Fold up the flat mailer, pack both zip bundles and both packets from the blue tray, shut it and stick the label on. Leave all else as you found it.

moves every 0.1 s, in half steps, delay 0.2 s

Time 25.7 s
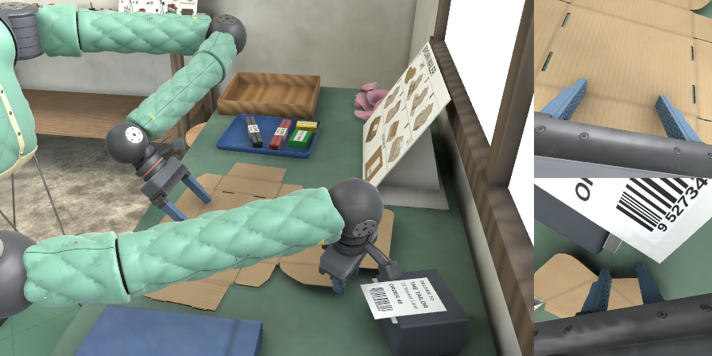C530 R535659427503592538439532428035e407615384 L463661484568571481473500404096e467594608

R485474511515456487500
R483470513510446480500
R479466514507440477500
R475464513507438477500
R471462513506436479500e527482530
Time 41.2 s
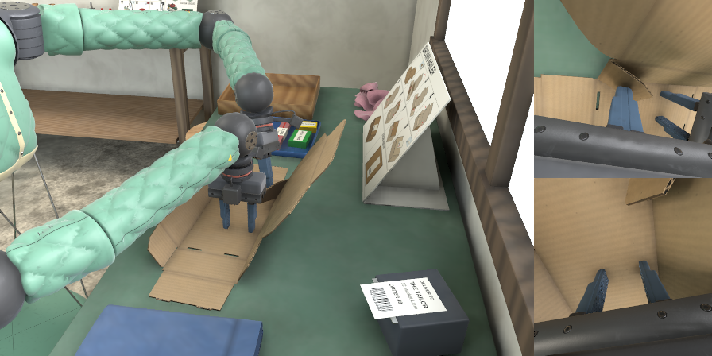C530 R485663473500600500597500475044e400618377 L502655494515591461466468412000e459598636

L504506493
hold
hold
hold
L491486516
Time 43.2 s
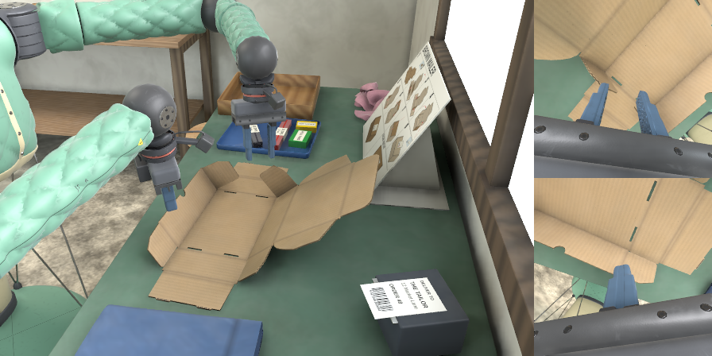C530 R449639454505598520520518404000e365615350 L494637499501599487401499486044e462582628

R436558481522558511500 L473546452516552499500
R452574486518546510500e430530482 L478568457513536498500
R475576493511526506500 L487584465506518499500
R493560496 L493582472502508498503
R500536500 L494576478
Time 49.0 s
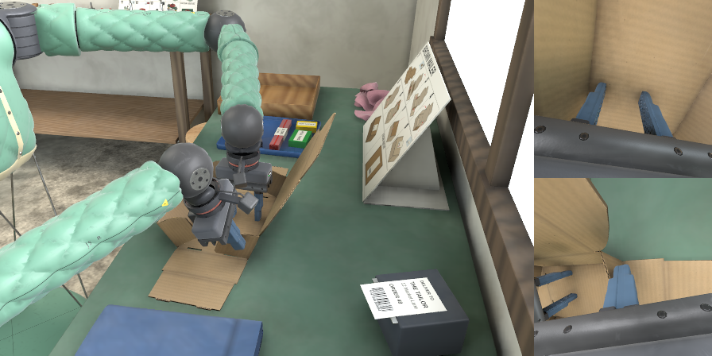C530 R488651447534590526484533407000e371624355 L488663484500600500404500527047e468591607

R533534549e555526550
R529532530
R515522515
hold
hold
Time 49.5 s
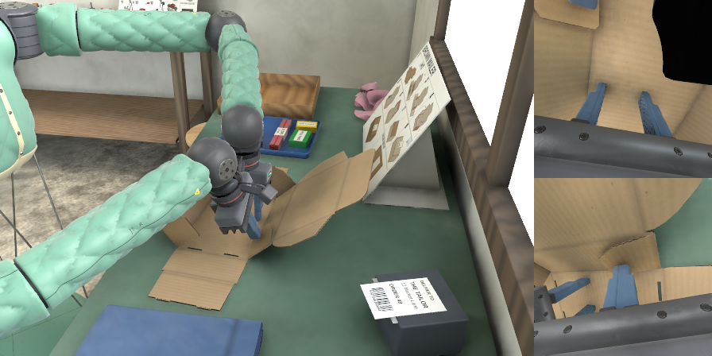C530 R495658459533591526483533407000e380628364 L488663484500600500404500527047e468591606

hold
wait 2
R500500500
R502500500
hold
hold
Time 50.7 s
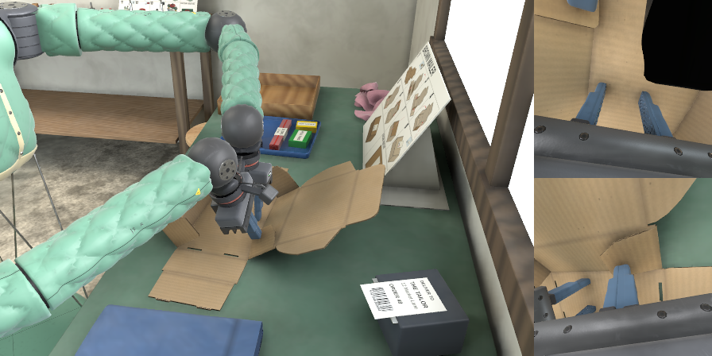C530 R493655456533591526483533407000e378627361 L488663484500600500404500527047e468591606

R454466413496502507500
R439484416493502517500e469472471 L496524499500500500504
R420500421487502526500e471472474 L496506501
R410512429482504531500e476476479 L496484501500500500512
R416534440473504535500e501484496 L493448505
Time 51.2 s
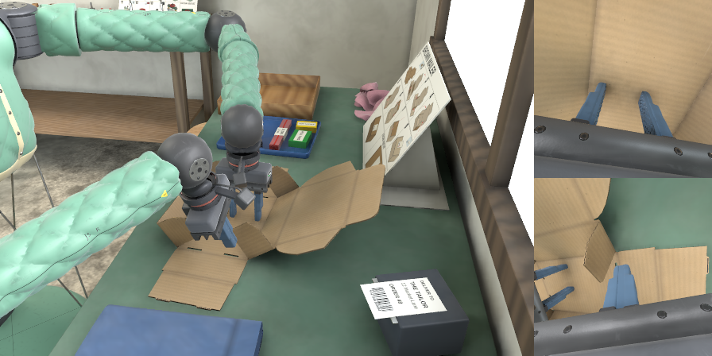C530 R479649436524595521479526406000e365619350 L488663484500600501404500527049e468591607

R431552447466504536500e524492511 L493412507500500500510
R455560469472502527500 L492396511
R480560486 L497404516500500502517e497468514
R495552497 L513428537498500508500e493480527
R498542498500500502500e517524516 L531452557497498514515e491498543
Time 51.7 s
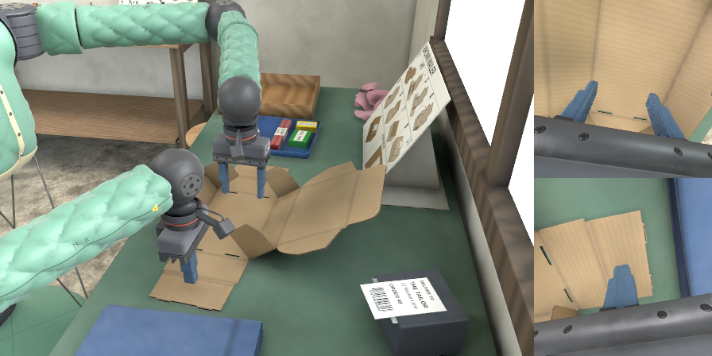C530 R465661426501600501473501404000e363617349 L487644486500600500404500527086e467582610

R498526500 L543478572496498518500e488516551
L545488570496500518506
L535502558499500516500
L527498538500500510500
L513498519
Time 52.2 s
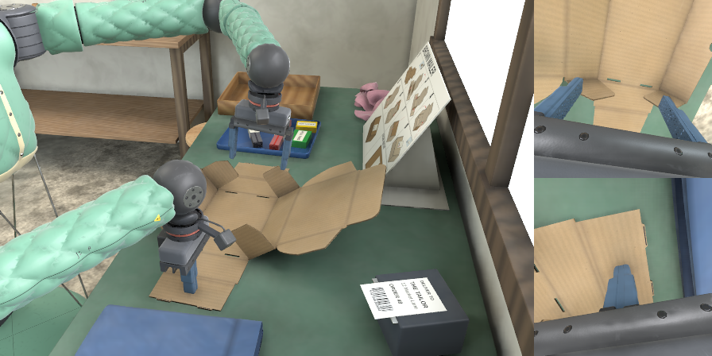C530 R465663426500600500473500404000e363619349 L497637502486599498404487527107e464581623

hold
L498498500500500500500
L498500498
L498504498
L501518496501500504500
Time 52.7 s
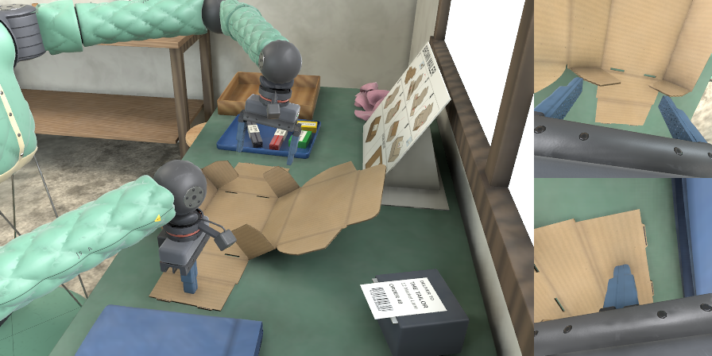C530 R465663426500600500473500404000e363619349 L499637505484599497405485527107e463582625

L503532495503500507500
L498534498503500507500
L488522500
L479510504
L470510506500500500500
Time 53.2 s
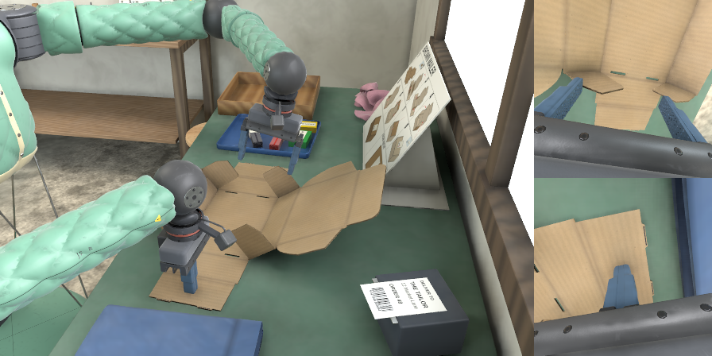C530 R465663426500600500473500404000e363619349 L499643505481598498405482526107e464585624

L466512507500500500500
L466514507
L466516507e499512504
L464518507503500507500
L462520507504500511500
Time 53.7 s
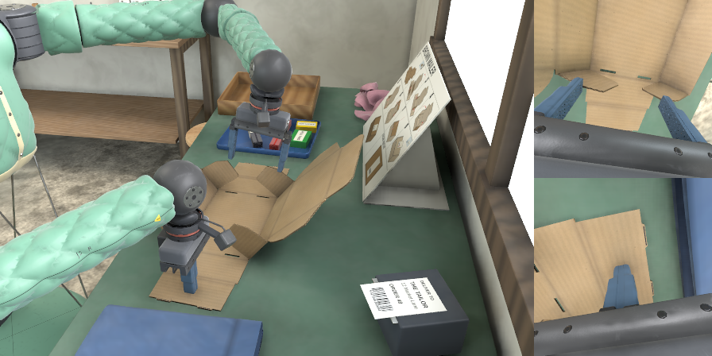C530 R465663426500600500473500404000e363619349 L491642507484599497405485526106e462585628

L462522509505500515503
L465524509505500515500
L468524508505500515500
L479520504
hold
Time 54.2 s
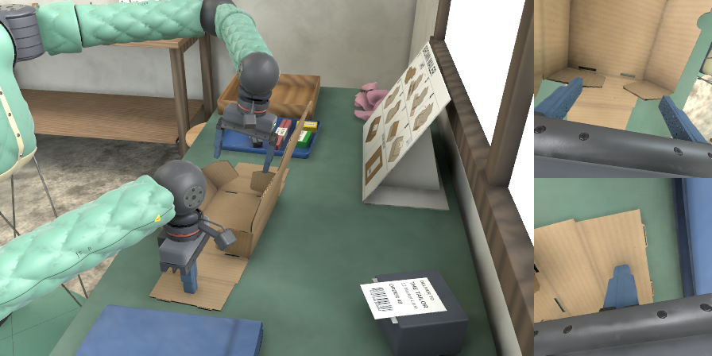C530 R465663426500600500473500404000e363619349 L483644509478598499406479526107e462586630

L498514500
hold
hold
hold
L498516500498500498500
L496520499498500491490
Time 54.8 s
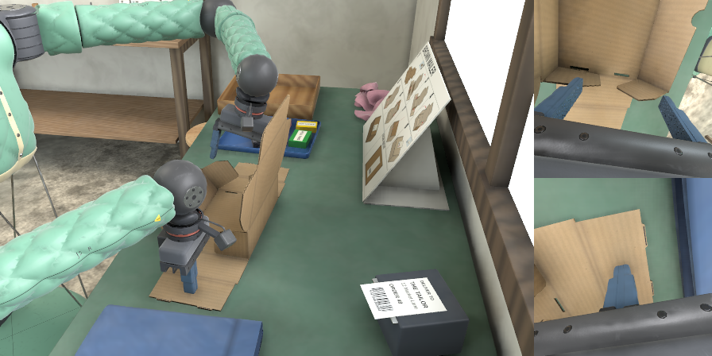C530 R465663426500600500473500404000e363619349 L482645509477597500406478526107e462586630

L498522498498500487500
R500522500 L505520497498500489470
R498506500 L511520494497502493500
R497490495 L516524493499500494486
R493484474500492498500 L514524491498500491500
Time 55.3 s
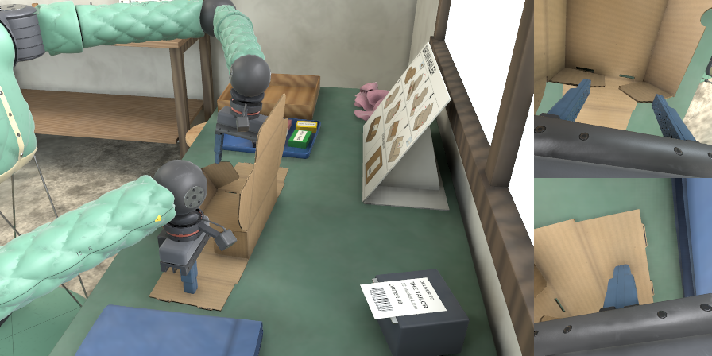C530 R465663426500600500473500404000e363619349 L484646509485599497405487527071e461587632

R486486450500486498500 L510522492496500487493e500512500
R481498441500484500500 L507524493497500485500e500514500
R482508445500486500500 L505522493497500485500e500514498
R489522465500490500500 L502526488498500489500e504518491
R497526485e511512508 L501530486
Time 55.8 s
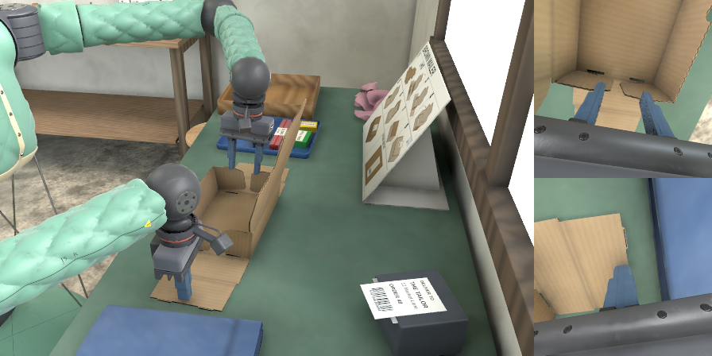C530 R462662415500600500483500401000e355616345 L487647507496600495404497527049e461586633

R500520498 L498532487498500498500e504526489
hold
hold
hold
R500514498 L498530500503500507497
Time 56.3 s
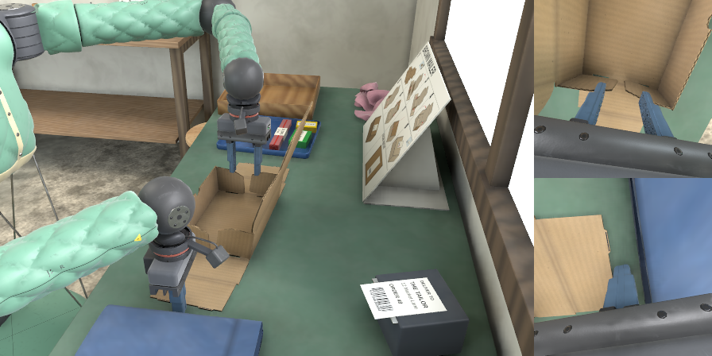C530 R462664414500600500485500401000e354617345 L487647506499600493404501527048e461586632

L496532499504500513495
L496532499505500515500
L496528499505500515500
L496528501505500513500
L498528502504500513500
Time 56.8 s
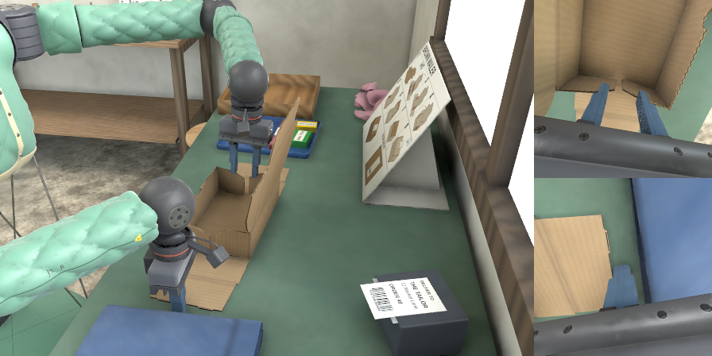C530 R462664414500600500485500401000e354617345 L487648505490599496404492527039e462587630

L498528502
hold
hold
R505510505
R512506511
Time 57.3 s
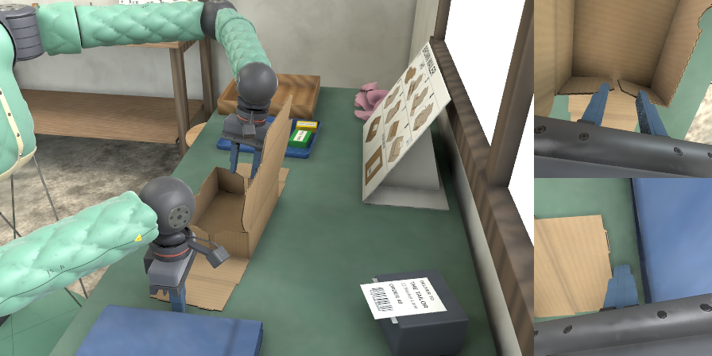C530 R462664414500600500485500401000e354617345 L486649506484599497405485527038e462588628

R512506513
R507504507
R501494504501500496500 L500526500500498498503
R501486504501500494500 L500526500500498498503
R501486504499500485500 L500526500500500498503
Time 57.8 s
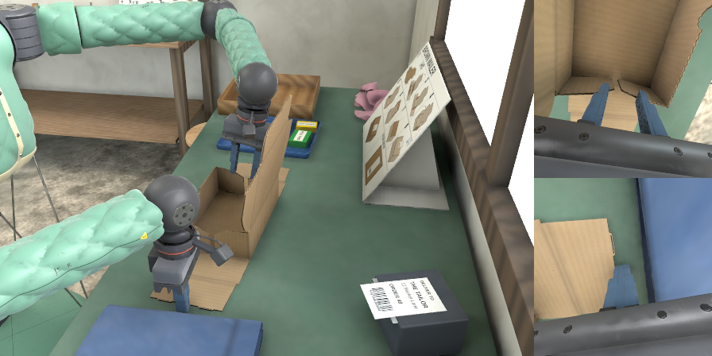C530 R463664415500600500485500401000e356617345 L486649505484599497405485527038e462588629

R499492504498500477500 L500526500502500498503
R499496504498498471500 L498526502502500498503
R497498504498498471500
R497498504498500471500
R499498504498500471500
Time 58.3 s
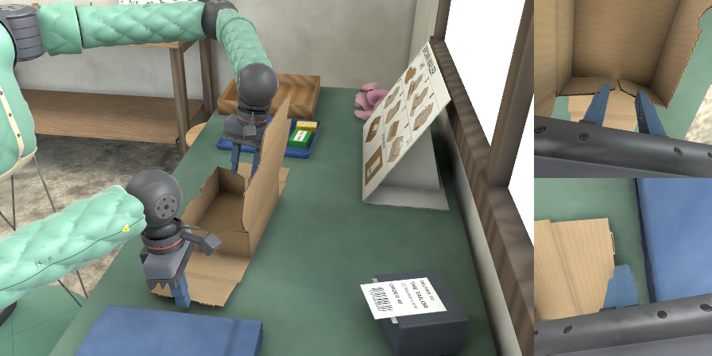C530 R464662415518598497485500401000e350617343 L486649506484599498405485527036e462588629

R500498502497504475500 L498524502500498500500
R499498504498508479500 L498524500500498500509
R497496504499516485500 L497524495500498498500
R497494505501520494500 L496524491499498496515
R498490508508512500500e521502508 L495526487499500496500
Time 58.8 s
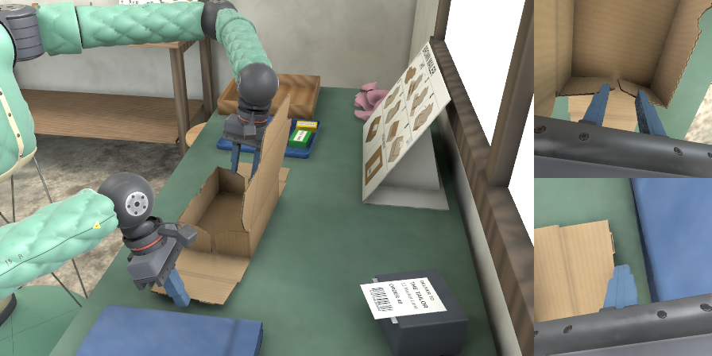C530 R464661415536593492479500402000e344618341 L486648505484599497405485527041e462588628

R500480510518500502500 L496530487499500496511
R503464515528486504500 L495528487501500496500
R504454521537480507500 L494526489501500496500
R506450532544482513500
R508456542549490518500
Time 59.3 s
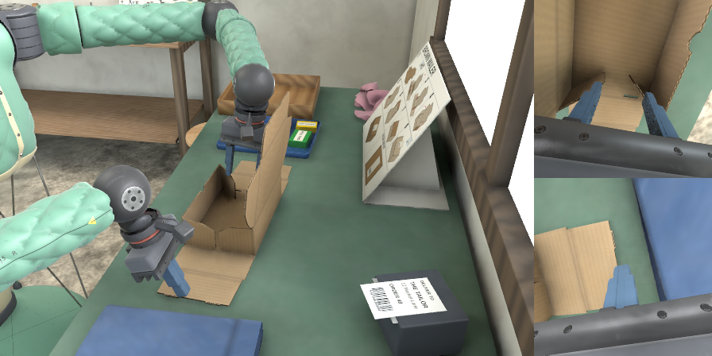C530 R464654419533594509481516403000e342616340 L486649502488599496404489527058e463587626

R513468546551496520500 L490522498
R514482544549498520500
R509492536542500516500
R507494528533500511540
R503496515519500506540
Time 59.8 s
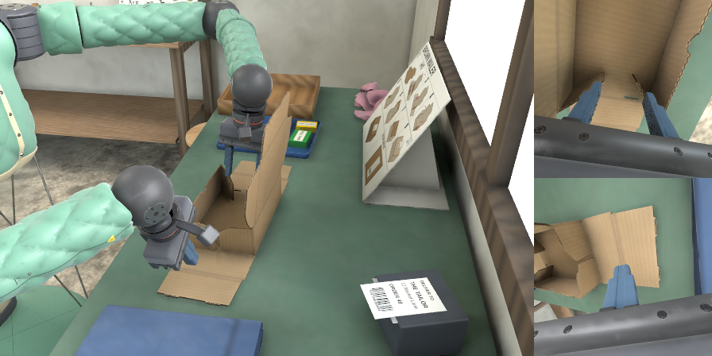C530 R468647430518586548480551417000e346620343 L486649502489599496404490527058e463587626

R499498504508500502540
R498500500502500500540
R498500498500500500529
hold
R500502502502500498500
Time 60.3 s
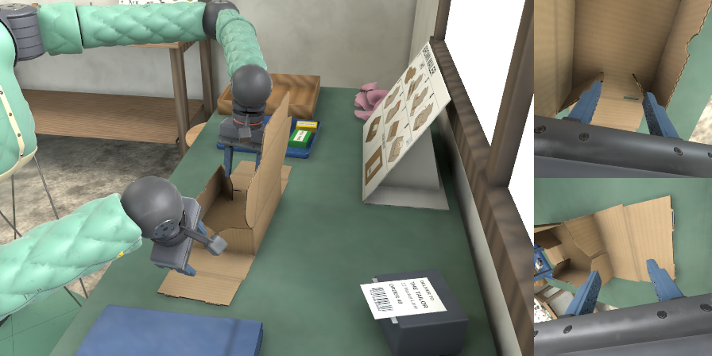C530 R468646432515582556478558421072e347622343 L486649502489599496404490527058e463587626

R508504520513500496500
R520506541524500495500
R525508558522500494500e543540529
R526506564515500495494e555532533
R522504564
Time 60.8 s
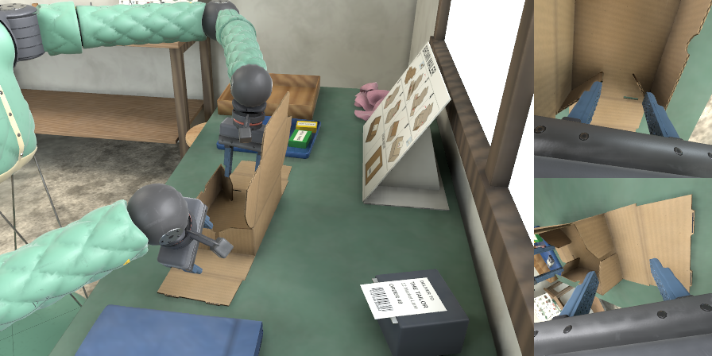C530 R472647439518574565480567429072e350627346 L486649502488599496404490527058e463587626

R517502558502500498485
R513500549
R509498538
R505498524
hold
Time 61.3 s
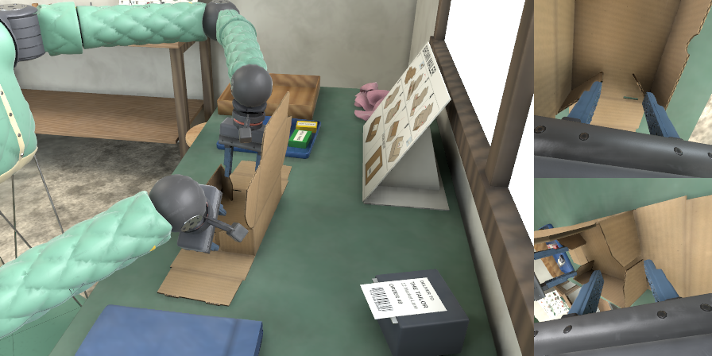C530 R477648453518572567481569431057e359630351 L486649502488599496404490527058e463587626

hold
hold
R492492478494500501489
R487486454487500504468
R480482425476498505500
R474486407465496509468
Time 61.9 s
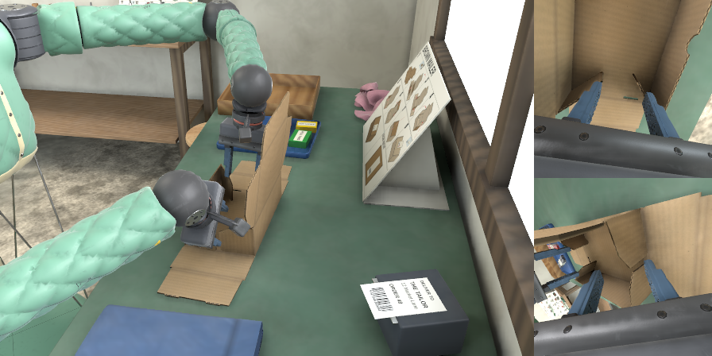C530 R476647452518574565481567429056e358628350 L486649502488599496404490527058e463587626

R471498400451492511500e515442489 L494526501
R468514406443490511494 L494530501
R469524410438488512500 L494532501
R471532413436488514495
R477548430449490512500
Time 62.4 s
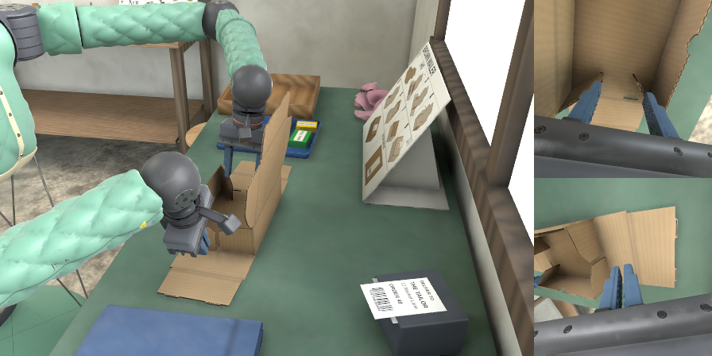C530 R469647429509594533481534408005e357614345 L486649502488599496404490527058e463588626

R484560450462492507500
R489562471479496504500
R494550489
R498538498
R500526500 L492530498500500500500
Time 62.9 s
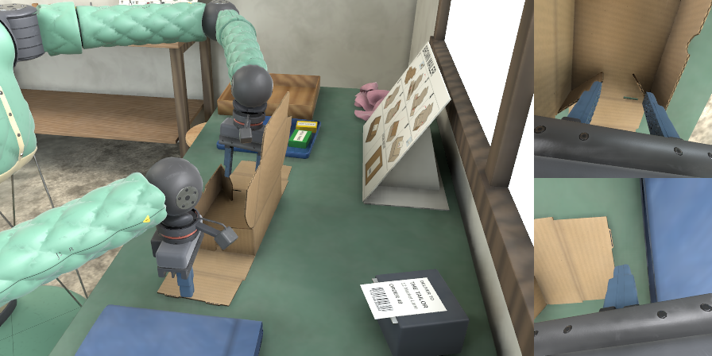C530 R465659416500600500486500401000e358614345 L486649502488599496404489527058e463588626

R500518500
R498516500
R498514500
hold
hold
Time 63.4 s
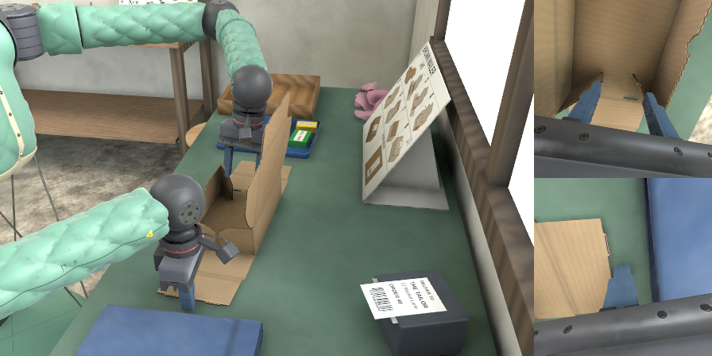C530 R465664416500600500486500401000e358615346 L486649502488599496404490527058e463588626

R502510509e526506513
R505506515
R507506516
R504504511
R503494507
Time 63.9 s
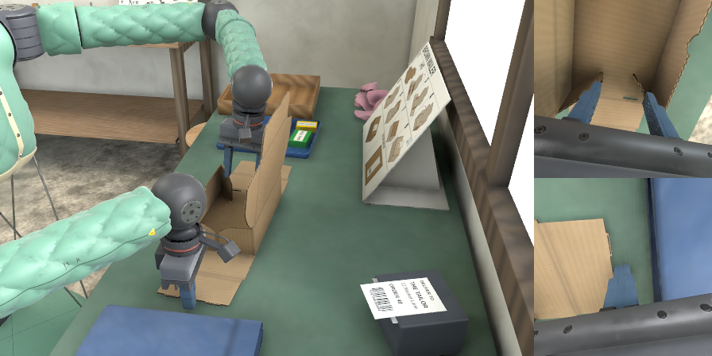C530 R466664417500600500486500401000e360615346 L486649502488599497404490527059e463588626

R501486504501500494500
R501484504499498485500
R499490504499498475500
R499498504498500471500
R499498504500500471500
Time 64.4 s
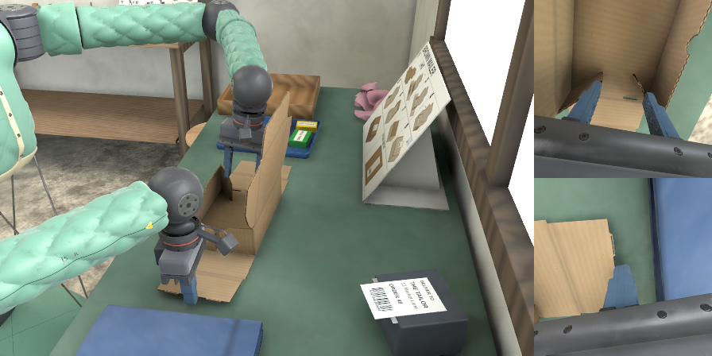C530 R467662418509600498486499401000e357614345 L486649502488599497404489527059e463588626

R499498504499498473500
R497498504497500473500 L494530501
R499498504497502475500
R499496506498506479500
R497496505501514486500
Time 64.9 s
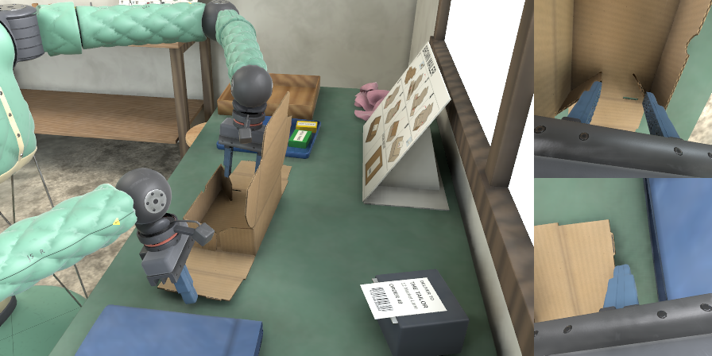C530 R467662418532595494485499401000e349615342 L486649502488599497404489527058e463588626

R497496505503520495500
R496486507508512500500e521500508
R498476510516500501500
R501462516527486506500
R503456525537478509500 L494530499
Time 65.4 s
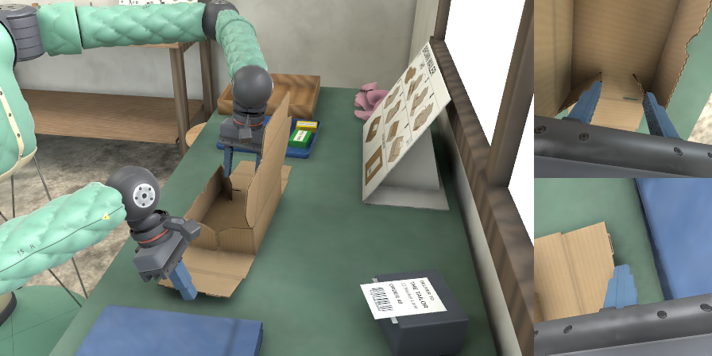C530 R467659419536593495475504403000e347615341 L486649502488599496404489527058e463588626

R507452538546482513500
R511458547551490518500
R514468550553494521500
R515480548551498518500
R512488541546500515500
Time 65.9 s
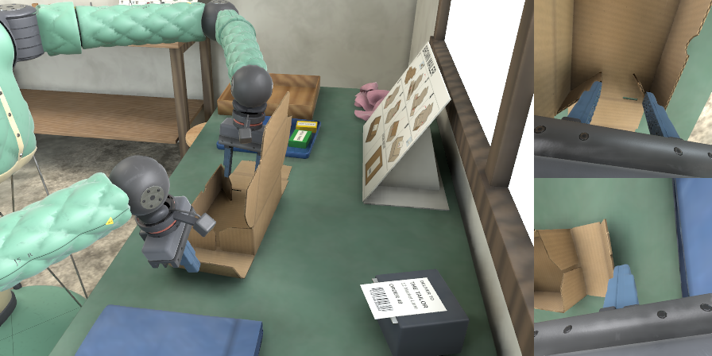C530 R469648428523591534483538409000e349615342 L486649502488599496404489527058e463588626

R508494530536500513540
R505496517519500508540
R501500506508500502540
R500498500502500498540
R498500498500500500536
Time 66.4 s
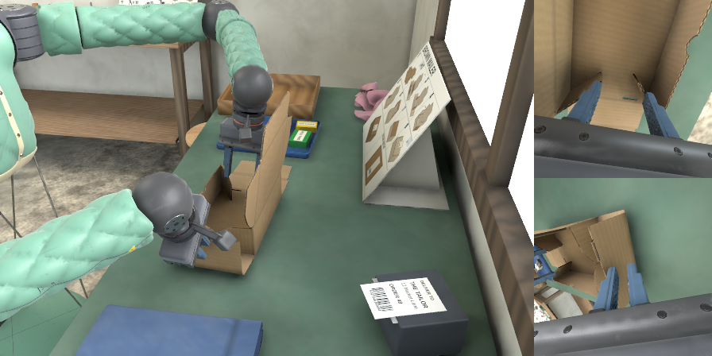C530 R471647434515582555479557421036e351621344 L485649502487599497404489527059e463588626

R498500500500500500500
hold
hold
R498500498
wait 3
R510504522513500496500
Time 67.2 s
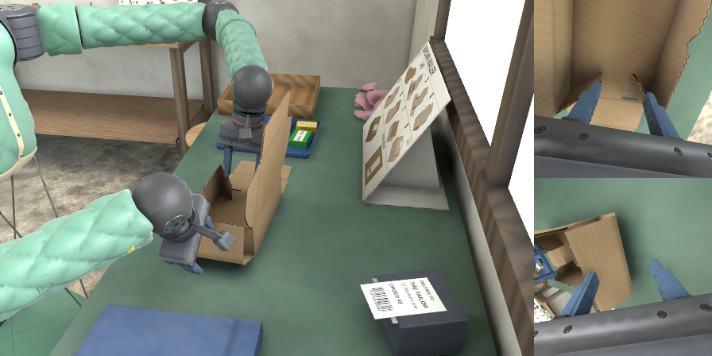C530 R471646434515582556479558421071e351621344 L485649502487599497404489526059e463588626

R522506545524500493500 L496530499500500498504
R527510560524500495500e541540531 L496526499
R525508566517502497495 L496522499500500498509
R522504566 L496518499
R516502560502500498486 L498516502
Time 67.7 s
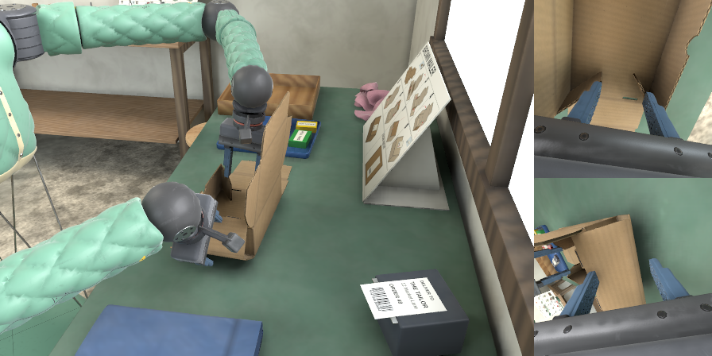C530 R476648445518572567481569430071e355626348 L486649501488599497404489527066e463588625

R512498551
R508498542
R505500525
hold
R498502502
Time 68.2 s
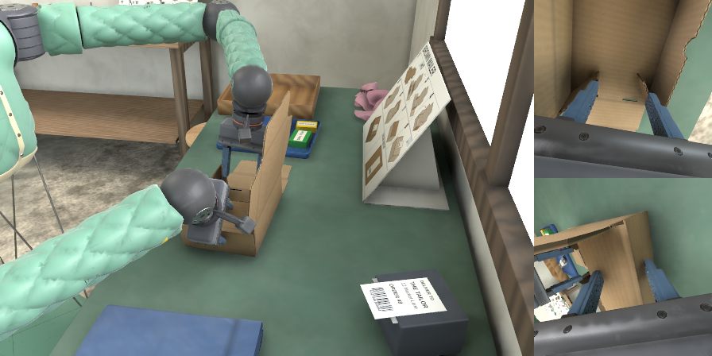C530 R479647457518572567481569431058e363629352 L486649501488599497404489527066e463588626

hold
hold
L497514504
L497512505
R498502500 L498510508
L498508508500500500500
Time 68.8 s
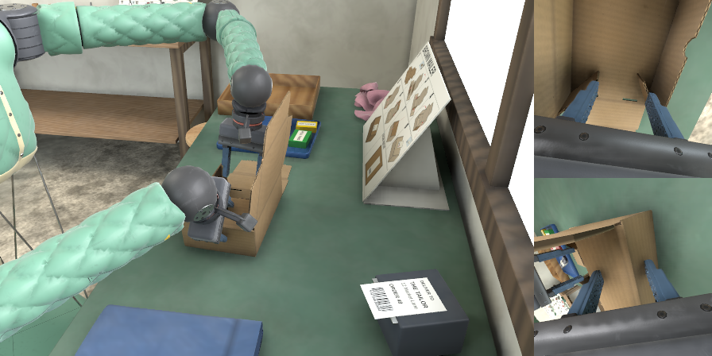C530 R480648457518572567481570431058e363629353 L486649501488599497404489527066e463588626

hold
hold
hold
R500504502488500498497
R500508508476500495500
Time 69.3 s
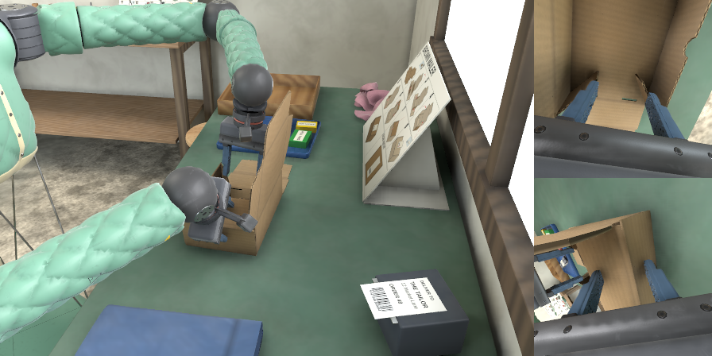C530 R480648457518572567481570431058e363629353 L486649502488599496404489527066e463588627

R502510509467500493494
R501512506460502494491
R501514504459504492500e551470520
R500518502459504490493e547474520
R498522500460506486500 L496514499
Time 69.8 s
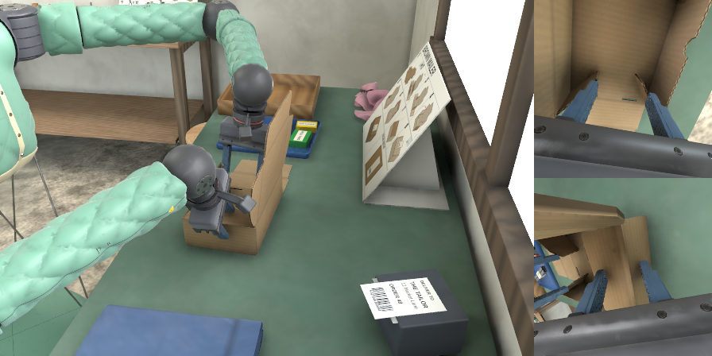C530 R480650459523586545483549414047e370622354 L486649502488599496404489527067e463587627

R498522498461508482491 L496520497
R498522498462510478493 L496524497e502516490
R498526500464508478494e534502523 L495528497
R496528497468508475500e527514520 L495528497e502520492
R495530495475508473500e517526516
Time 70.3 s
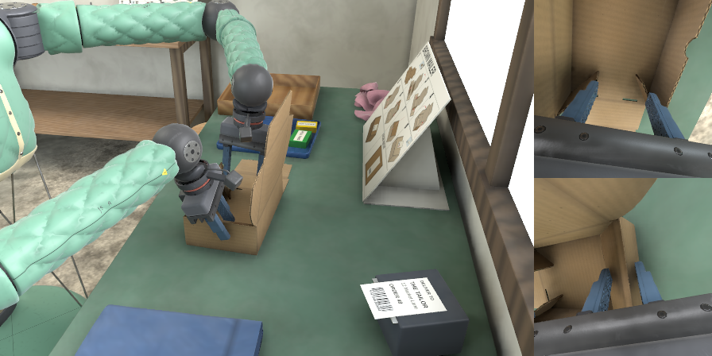C530 R480654458539591511482519403034e376616356 L486649502488599496404490527067e463587626

R497518493479508471495
R497516495482506476500
R496510491488506487500
hold
hold
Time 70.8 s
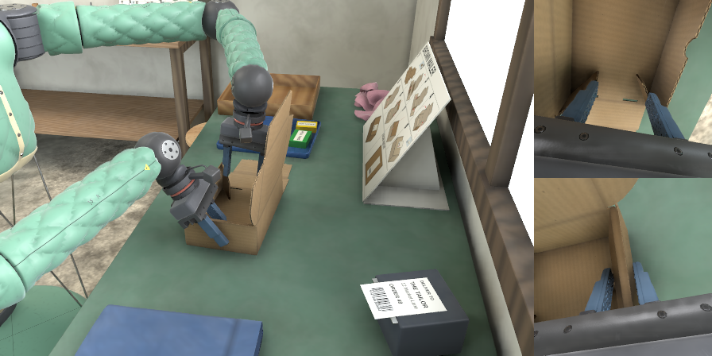C530 R480658458557581492479505402029e376619357 L486649502488599497404489527067e463587626

R498500498500500500500 L498500498500500500500
hold
hold
hold
hold
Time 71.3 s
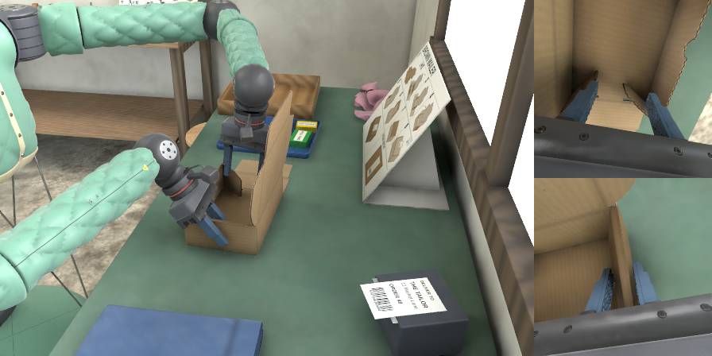C530 R480658458558581492478506403028e376619357 L486649502488599497404489527067e463587626

hold
hold
R493500486498502502500 L493516503
R490500478495504503497 L491528504500498502500
R489498471493504505497 L491530504
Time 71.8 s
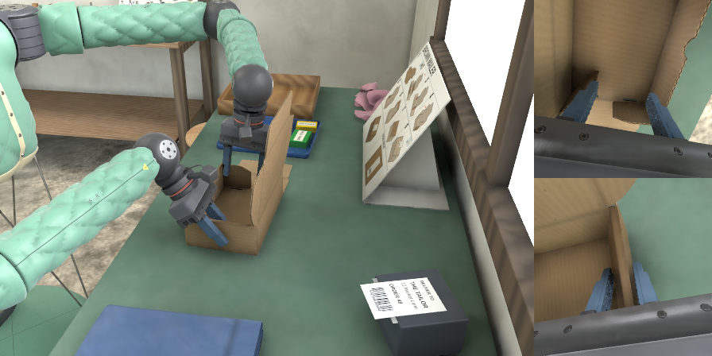C530 R480658457558581491478505403029e376619357 L486649502489599496404490527067e463587626

R493498472491504502487
R497502485493504503500
R500506500496504501479
R499508506498502502500
R499510504
